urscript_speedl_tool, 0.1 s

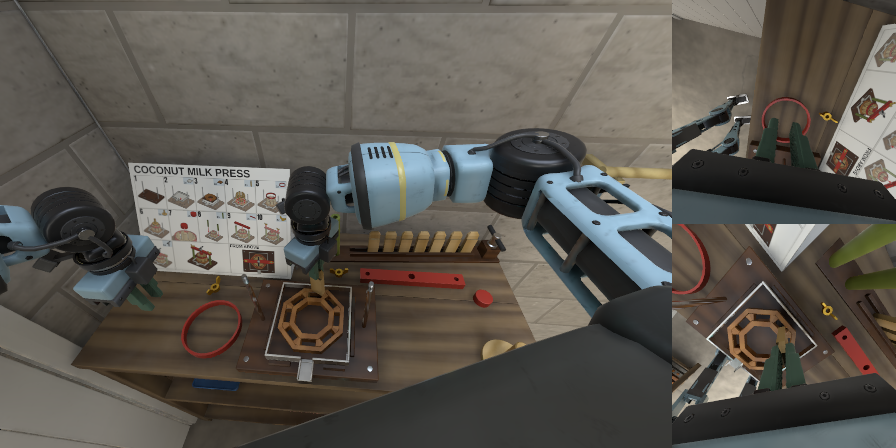R -43 461 319, 0 100 1, 53 -1 85, 7. L -356 447 246, -2 100 -1, 8 2 100, 18. Base. Head -16 45. Camera 618, 0 71 71, 100 0 0

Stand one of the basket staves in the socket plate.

speedl(in_tool([-0.025, -0.241, -0.005, 0.03, 0.01, 0.70]), a=5) # right
rq_move(254) # right
speedl(in_tool([0.000, 0.000, 0.000, 0.00, 0.00, 0.00]), a=5) # left
rq_move(214) # left
set_base([0.000, 0.000, 0.00])
set_head([0.00, 0.00])
